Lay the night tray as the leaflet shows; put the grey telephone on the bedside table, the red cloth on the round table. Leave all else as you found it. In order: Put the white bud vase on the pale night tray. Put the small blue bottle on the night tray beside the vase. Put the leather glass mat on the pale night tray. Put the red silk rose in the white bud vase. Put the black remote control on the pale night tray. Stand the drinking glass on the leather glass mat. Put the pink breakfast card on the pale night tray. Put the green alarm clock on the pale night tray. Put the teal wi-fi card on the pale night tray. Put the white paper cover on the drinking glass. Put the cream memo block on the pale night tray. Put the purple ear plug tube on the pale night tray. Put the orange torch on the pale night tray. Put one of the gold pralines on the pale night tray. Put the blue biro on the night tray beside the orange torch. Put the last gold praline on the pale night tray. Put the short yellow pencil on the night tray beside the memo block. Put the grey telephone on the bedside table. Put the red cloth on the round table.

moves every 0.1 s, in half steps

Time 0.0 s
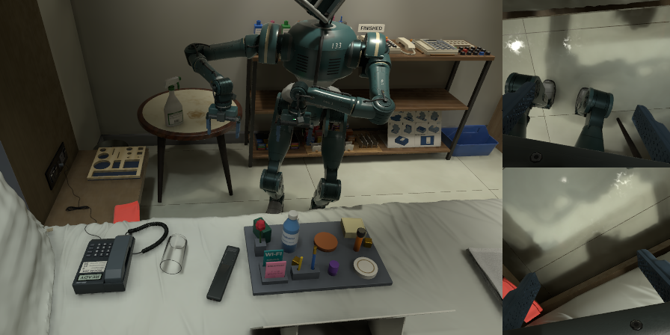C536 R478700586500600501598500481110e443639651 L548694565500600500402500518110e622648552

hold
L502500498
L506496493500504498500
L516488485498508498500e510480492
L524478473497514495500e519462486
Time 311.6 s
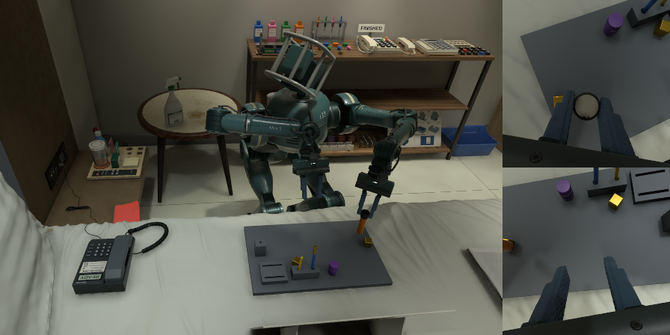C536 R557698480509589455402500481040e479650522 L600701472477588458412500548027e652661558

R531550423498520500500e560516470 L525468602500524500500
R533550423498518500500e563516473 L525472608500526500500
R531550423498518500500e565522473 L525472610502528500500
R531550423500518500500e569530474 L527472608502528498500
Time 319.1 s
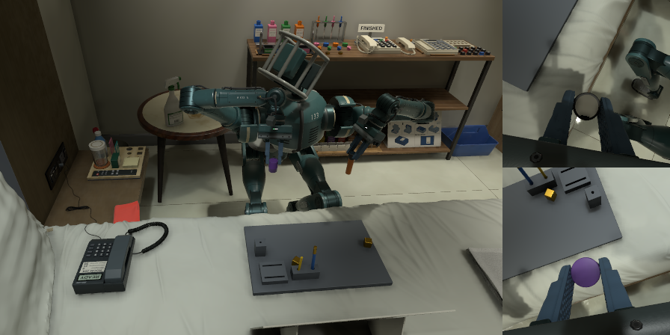C536 R520679505498588453400500505029e452642547 L594684527456588484466500594027e676663581

B494487429
B494488430
B495489435
B496490444
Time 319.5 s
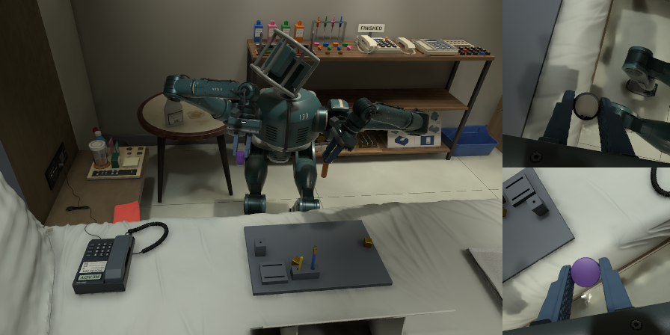C536 R493679515489588454403500525029e435643571 L570684522454588494485500599027e661663557

B497492457
B498494472
B499497487
B500498491
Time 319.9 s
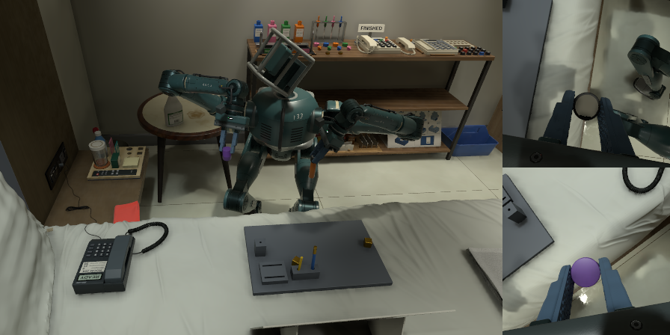C536 R484679520485588455405500532029e429643582 L561684521453588497493500600027e652663548

B501497481
B501493464
B501490449
B502488438
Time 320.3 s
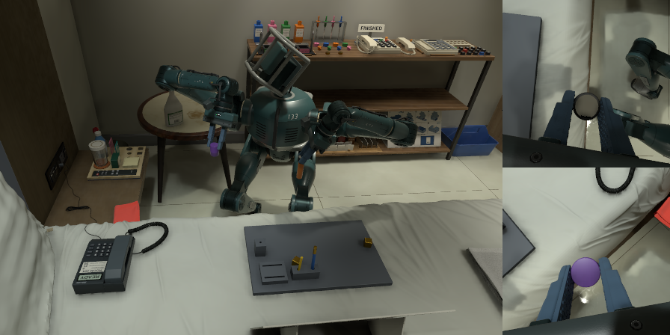C536 R473679526481588457409500540029e423642593 L550684520453588501502500600027e642663538

B502487432
B502486429
B501486429
B501487434
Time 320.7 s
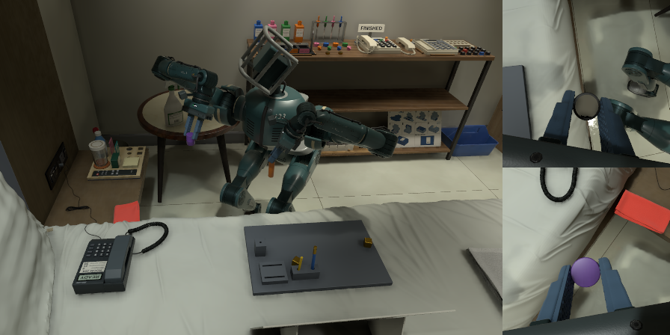C536 R447679545472588462420500560029e415642619 L520684521455588512525500597027e618663519

B501489443
B502491456
B501494471
B501497486
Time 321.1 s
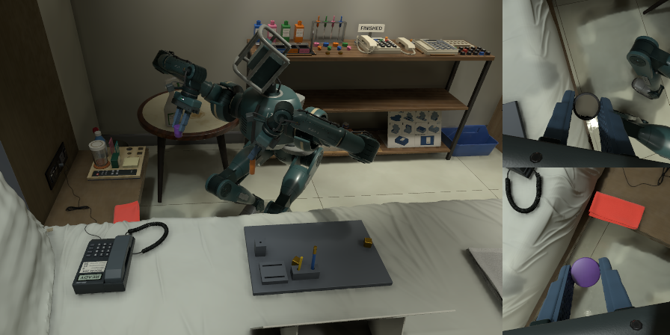C536 R435679557468588466428500569029e412643637 L506684525457588517536500593027e599663510

B501499490
B502498482
B504495466
B507492450
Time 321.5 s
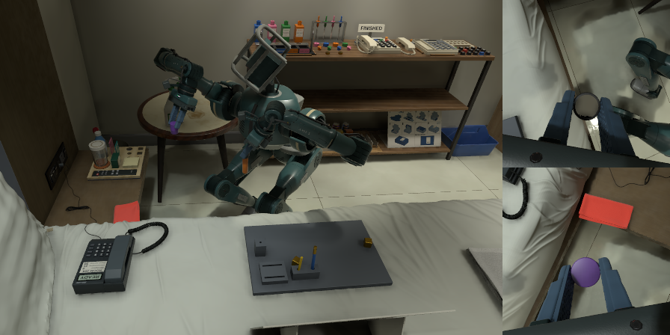C536 R429679564465588468433500574029e412642643 L497684526458588520543500590027e592663506

B508490439
B509489432
B509489429
B509489429
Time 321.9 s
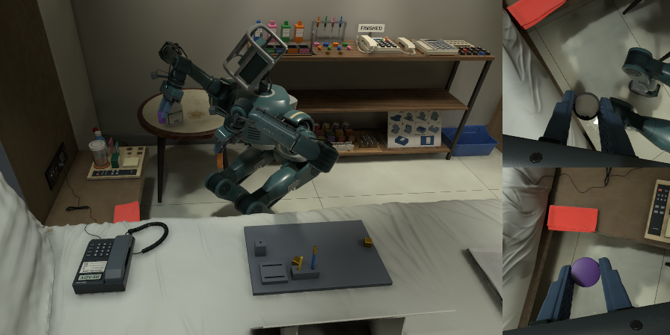C536 R414679585459588476450500586029e413642665 L473684535463588529560500580027e563663496

B508490434
B507491443
B505493455
B503495470
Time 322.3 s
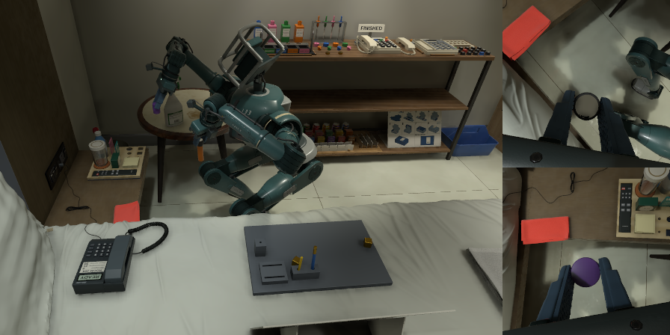C536 R405679604456588483464500593029e418643685 L455684545468588534572500569027e535663492

B502498486
B502499491
B504499482
B506498466
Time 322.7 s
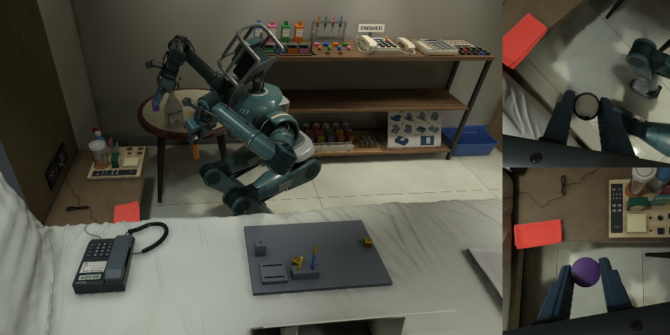C536 R403679609455588485468500595029e419642689 L451684548469588536575500566027e528663491

B509497450
B511496439
B513495432
B513495429
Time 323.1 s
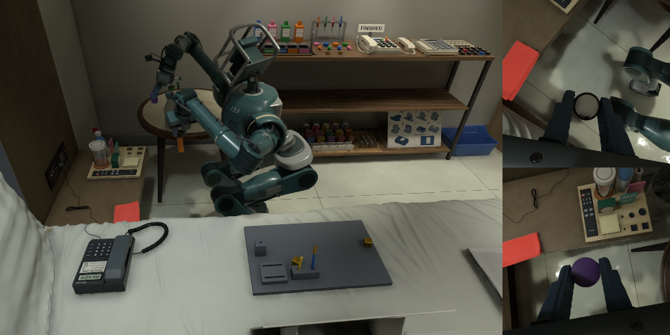C536 R398679629453588493486500599029e428642705 L433684560477588541586500551027e501663491

B513495430
B512495434
B511496442
B509497454
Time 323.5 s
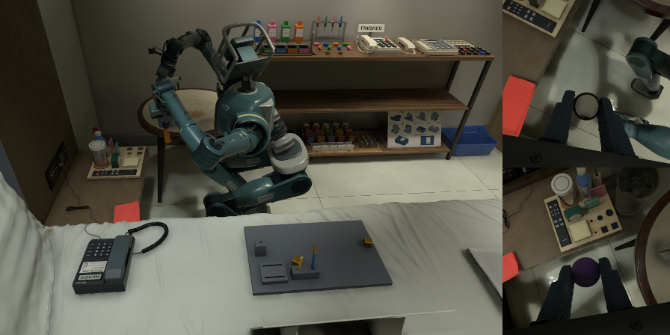C536 R396679649453588501503500600029e440643720 L419684575484588544594500535027e471663496

B506498468
B503499484
B501500491
B503501484
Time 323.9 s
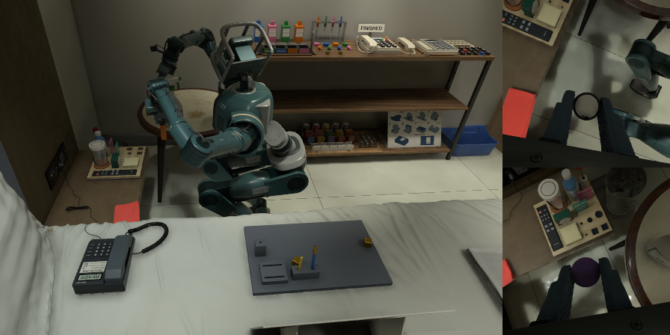C536 R397679657453588505510500599029e445642724 L414684581487588545596500529027e461663499

B506502467
B510502451
B512502440
B514502433
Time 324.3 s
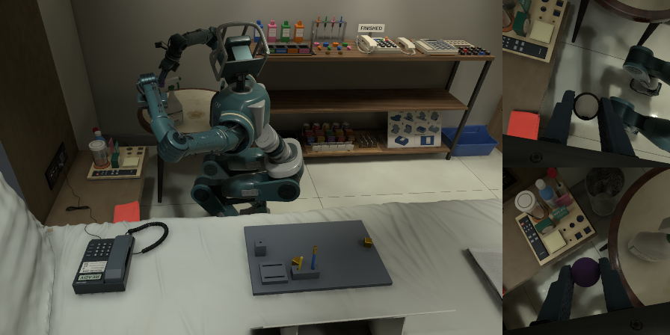C536 R399679671454588512525500597029e455642730 L405684594494588546599500514027e441663504

B514503429
B514503428
B513502433
B512502442
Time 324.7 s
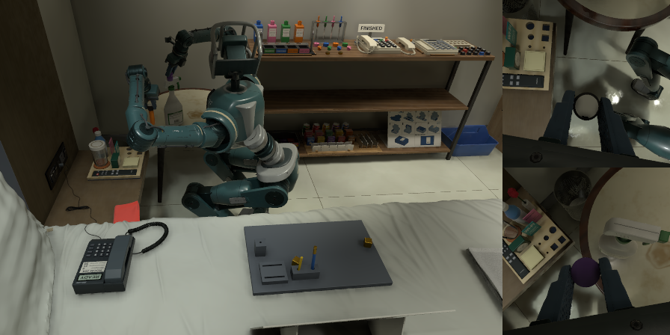C536 R406679691458588521544500590029e473642737 L396684614503588547600500493027e413663519

B509502454
B506502468
B503501485
hold
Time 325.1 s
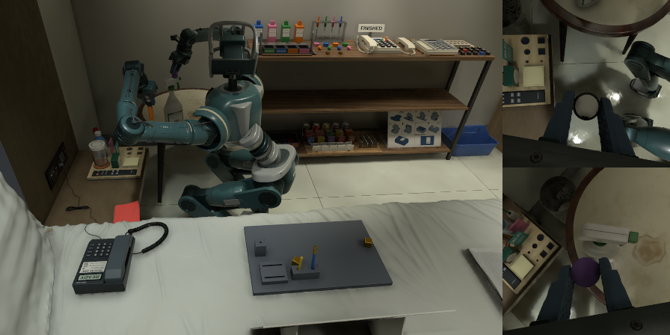C536 R409679698460588524551500586029e482643738 L393684622507588546599500485027e400663528

hold
hold
hold
R487500495
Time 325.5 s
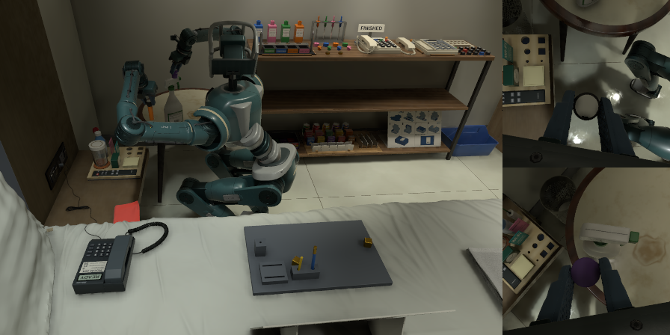C536 R409679697459588524551500586029e482642738 L394684622507588546599500486027e400663527

R470500489500502500500
R447502482
R429502476500504500500
R414502471500504500500
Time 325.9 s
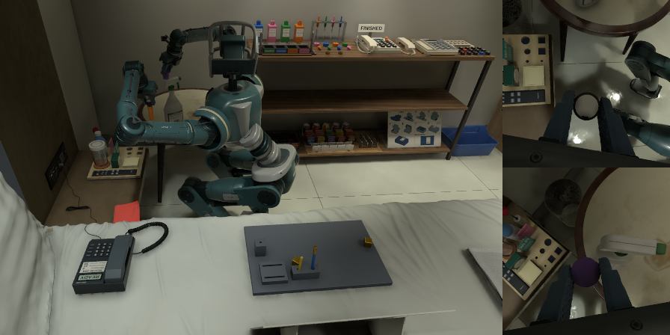C536 R397679693461589525553500585029e473641733 L394684622507588546599500486027e400663527

R405500465500504502500e427486443
R401500464500504502500e426490437
R401500466502504502500e425498432
R401502466502504502500e425508430
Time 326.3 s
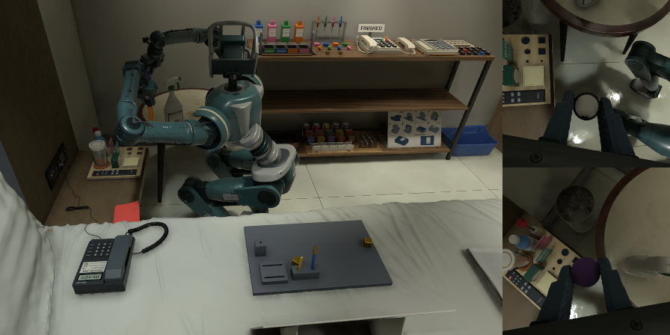C536 R376679686462588527556500583029e457639720 L394684622507588546599500486027e400663528

R403502466500504502500e428514427
R407508467500504502500e432520426
R418520472500504502500e441524432
R437542480500504500500
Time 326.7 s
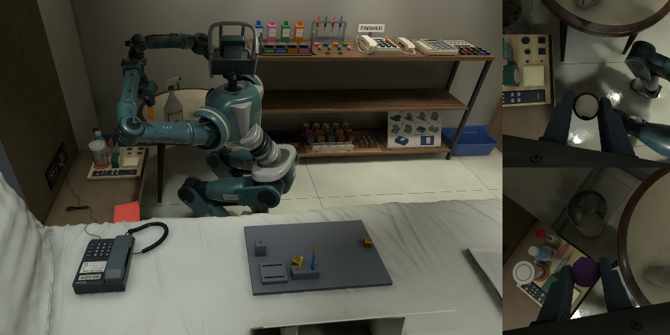C536 R357683679462589527559500581029e442643704 L394684622507588546599500486027e400663528

R454564486500506500500
R471586492
R483598494502504502500
R488604497e482534506
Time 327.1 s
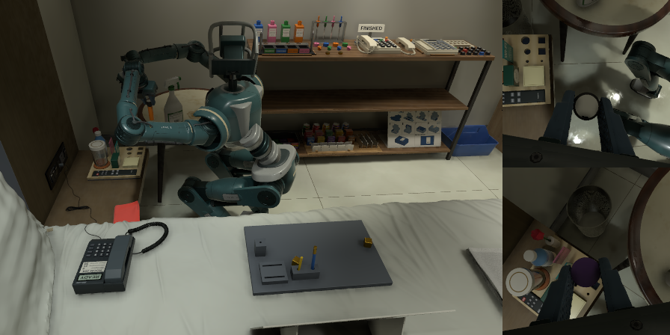C536 R352699677463588529562500579029e436652701 L394684622507588546599500486027e400663528

R488604497500502500500
R490604498
R489604495
R489602495e481546494
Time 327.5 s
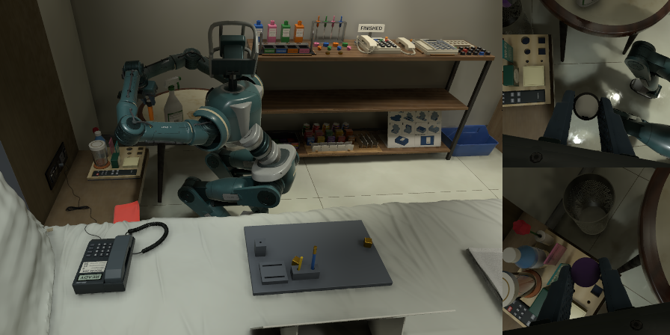C536 R349724676464588529562500578029e431661701 L394684622507588546599500486027e400663527

R488604497e482546490
R488604497
R489604495
R489604495
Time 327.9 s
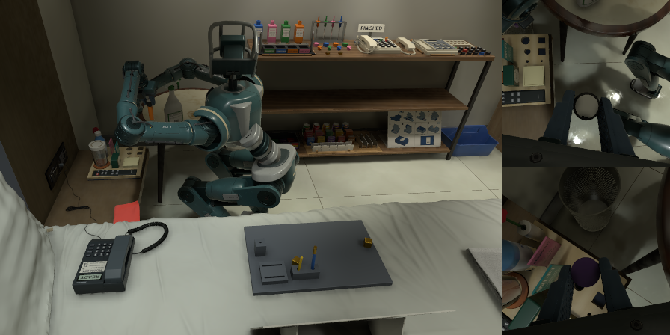C536 R347744675464588529562500578029e427673699 L394684622507588546599500486027e400663527

R488602497
R491596496e487558475
R491582496e490552473
R493560496e495538478
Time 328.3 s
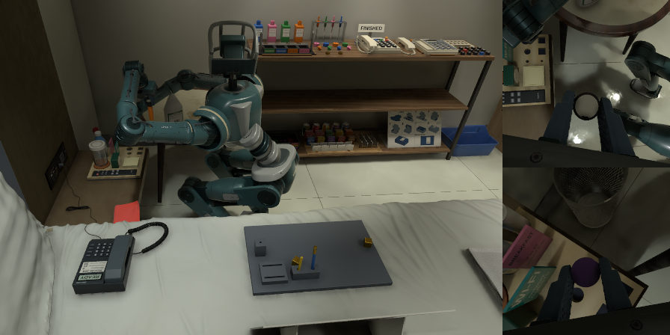C536 R345764675464588529562500578029e424686694 L394684622507588546599500486027e400663527

R496542499e497526485
R498520500e499514494
Re500506500
hold
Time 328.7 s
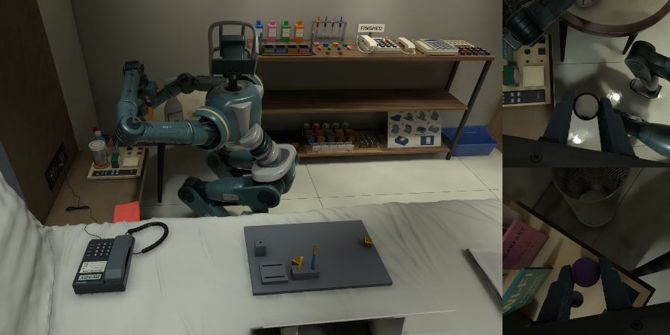C536 R345770674463588529562500578029e424690692 L394684622507588546599500486027e400663527

hold
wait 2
R500506498502500502500
R498512498501500504500
R498516498
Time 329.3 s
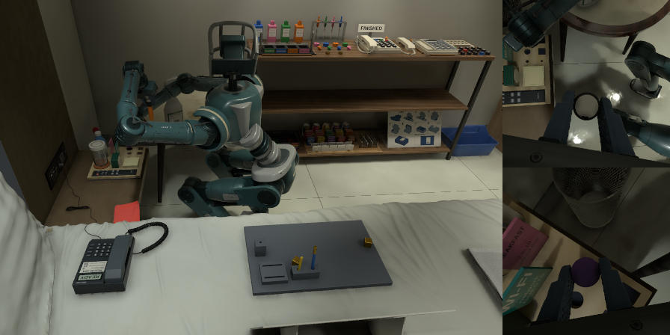C536 R344771674462588530562500578029e424690692 L394684622507588546599500486027e400663527

R500514500502500502500
Re500514502
R500502498
hold
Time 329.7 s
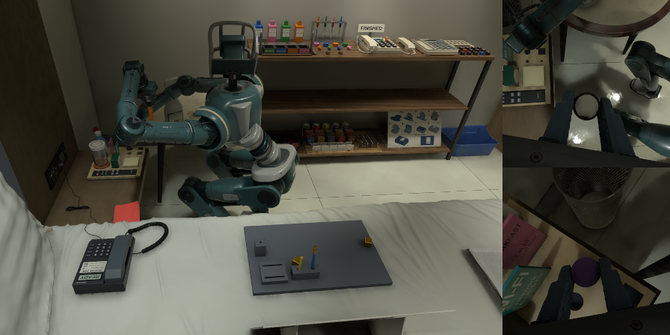C536 R344773674461587530562500578029e424692692 L394684622507588546599500486027e400663527

hold
R500500500498500498500
R500502500
R500506500498500498500
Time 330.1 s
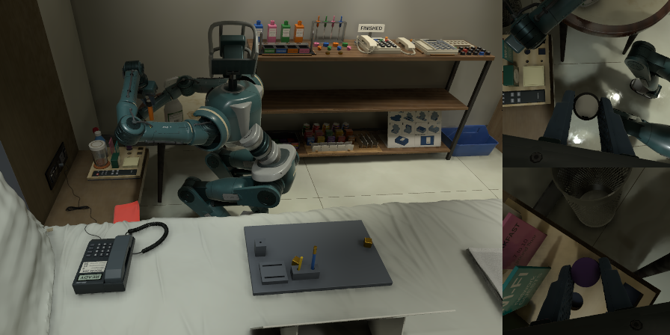C536 R344773674462588530562500578029e424693692 L394684622507588546599500486027e400663527

R500510500
R498514500
R498518500
R500516500
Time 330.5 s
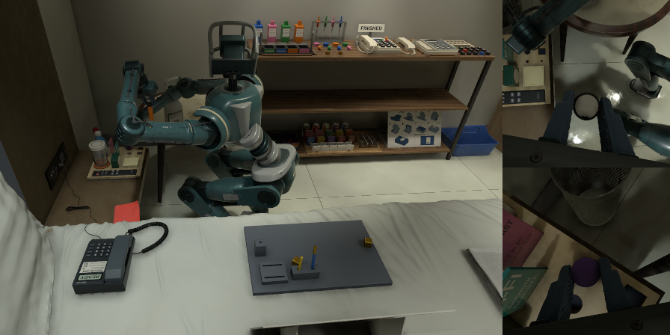C536 R344776674463588530562500578029e424695691 L394684622507588546599500486027e400663527

R500512500
R500506500
hold
hold
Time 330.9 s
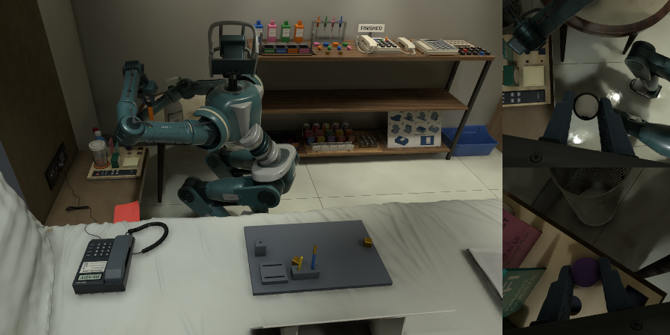C536 R344777674462588530562500578029e424696690 L394684622507588546599500486027e400663527

hold
hold
hold
R500502500500500500510
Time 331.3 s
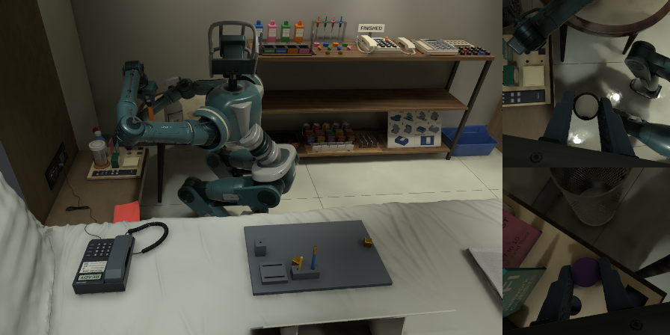C536 R344777674462588530562500578029e424696690 L394684622507588546599500486027e400663527

R500502500500500500506
hold
hold
R500498500
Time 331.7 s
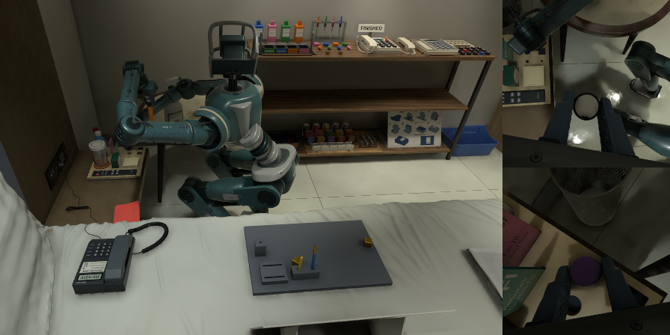C536 R344778674462588530562500578035e424696690 L394684622507588546599500486027e400663527

R502494498
R505486497
R510472494
R512456492
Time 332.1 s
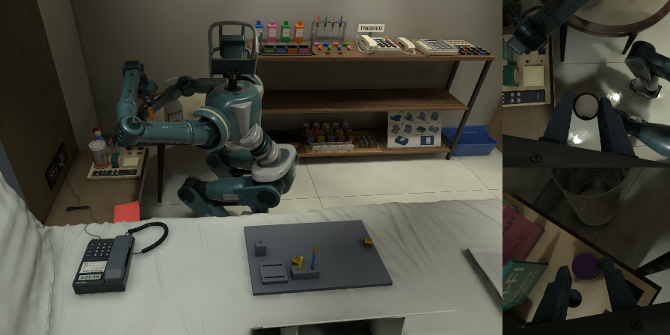C536 R345774673462588530562500578035e424694692 L394684622507588546599500486027e400663527

R514436493e500446520
R515418495e505436524
R514404501e509430524
R513396505e511430523 L498504502
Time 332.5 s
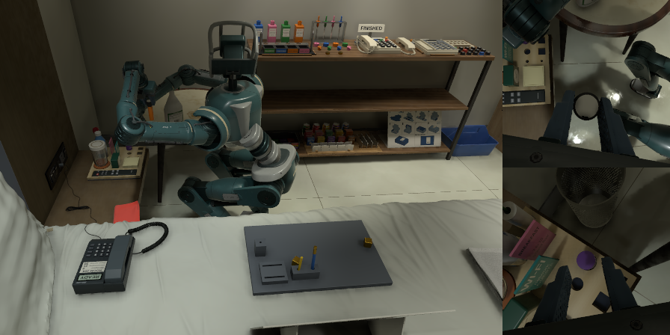C536 R349755673462588530562500578035e426681697 L394684622507588546599500486027e400663527

R511392505 L492512508500498500500
R512394503 L482526517
R511394505 L470544526500496500500
R511394505500502498500e521442509 L459560536500494500500
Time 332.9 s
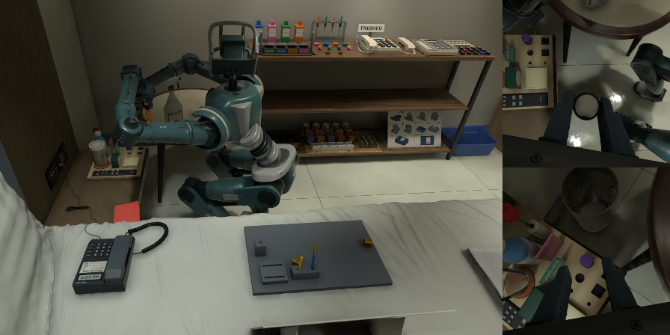C536 R351735673462588530562500578035e429668702 L390689625506588546599500487027e398665529

R511394505e521444505 L454572543500492500500
R512394503e522448503 L449578546500492500500
R511392505e522450501 L447580548500492500500
R511392505e522454501 L446580550502492500500
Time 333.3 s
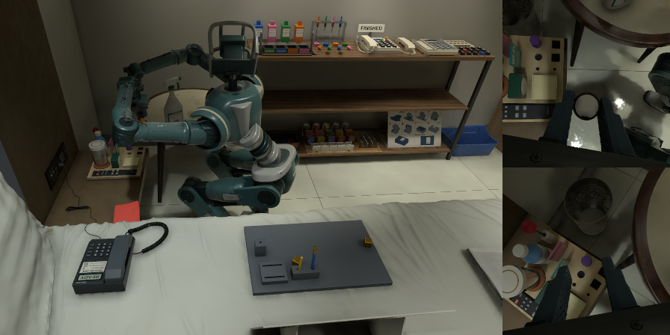C536 R353709675463588530563500578035e434656702 L378708636504589546600499493027e392670537

R511394505500498500500e521458496 L447580548502490500500
R513396507e522458495 L445580547502490502500
R521406509e525460499 L444580549500490502500
R534420514500498500500 L446580550500492500500
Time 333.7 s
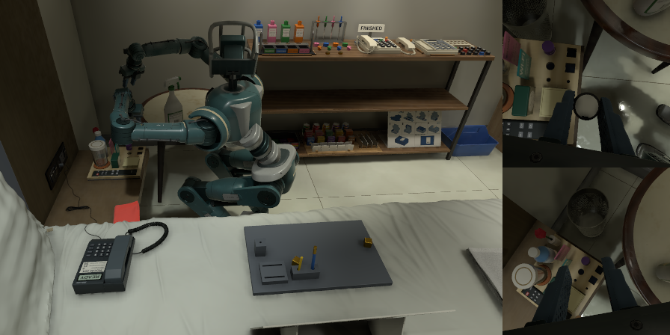C536 R357687676462588529562500579035e439647702 L366725646500589546600500500027e387676547

R553444522 L446580550500492500500
R569464530 L444580549502492500500e486532556
R586484535498498498500 L446578550502490502500e487536561
R596498539 L447576546500490502500e490540563
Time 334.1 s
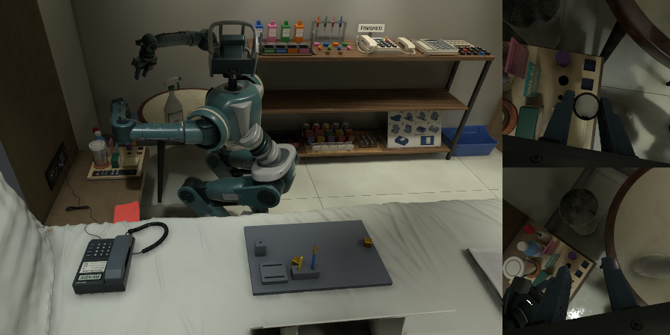C536 R373680683462588528560500580035e449641713 L354742656497588547600500506027e384684560

R599502542e539498545 L451570545500492500500e495540562
R599506542500498498500e578500566 L457564538502494500500e498538555
R601502543 L467544528502494500500
R599506542 L480526518
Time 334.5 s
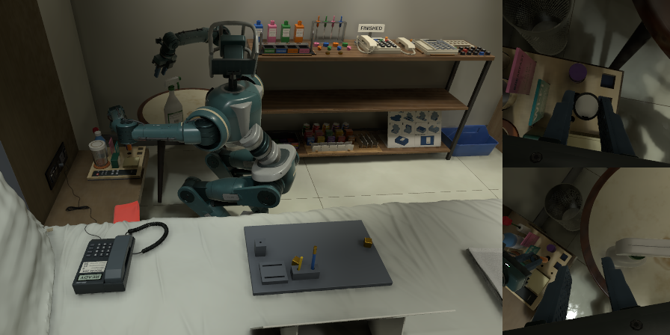C536 R394681692462588528559500580035e465640728 L346754663496588547599499510027e383692571

R588510536 L490512508
R577510531
R555512522
R533510516
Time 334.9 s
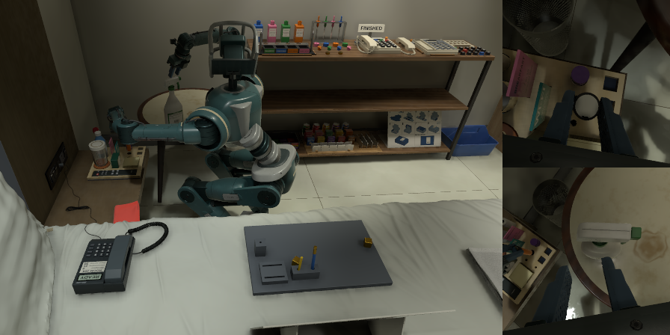C536 R409683698462588528559500580035e478644738 L346755664496588547599499510027e383693573

R515506507
hold
R500500500
R500500500
L498502500
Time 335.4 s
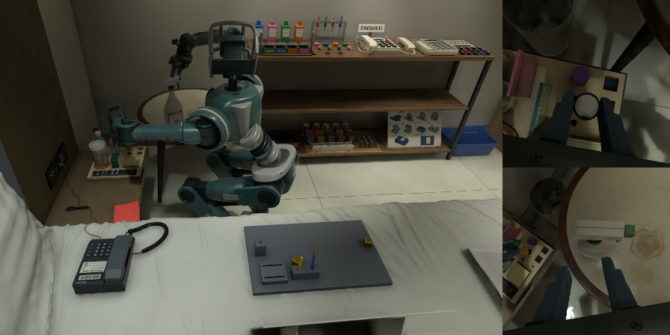C536 R410684699462588528560500580035e480645739 L346755664495588547599500510027e383693573

L496510501
R500500500500498500500 L496518501
L498518500
L498514500
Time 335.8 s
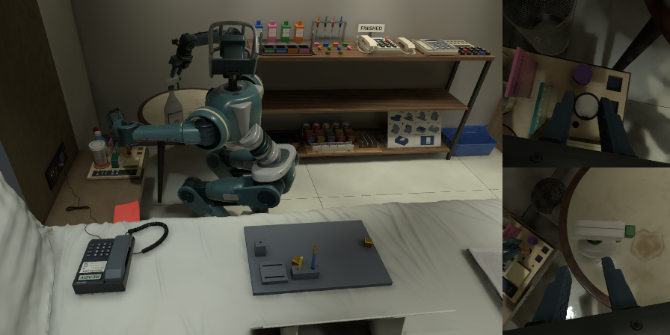C536 R410684699462588528559500581035e480645739 L345758664496588547599500510027e383694574

L498508500
hold
L500500500
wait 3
L500502500
L500506500
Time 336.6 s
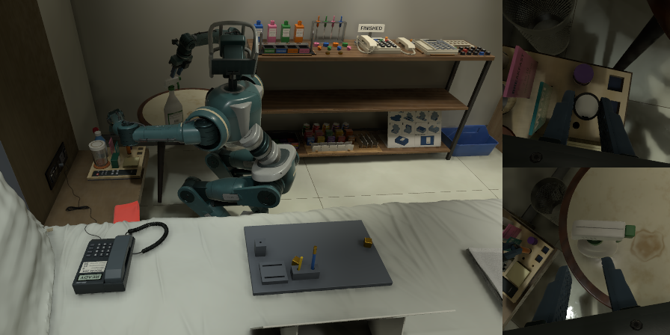C536 R410684699462588528559500581035e480645739 L345759664495588547599500511027e383695574

L500512500
L500516500
L500516500
L502514500
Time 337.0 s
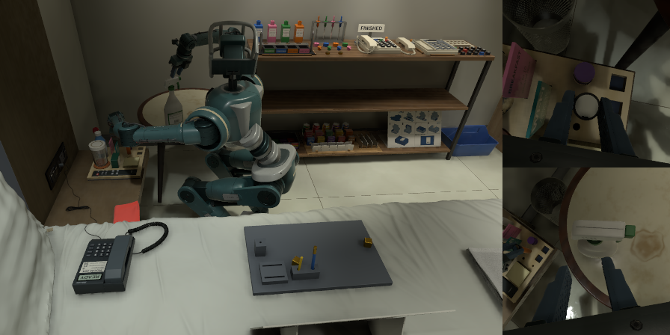C536 R410684699462588528559500581035e480645739 L345762664495588547599500510027e384697574

L500510500
L500506500
hold
hold
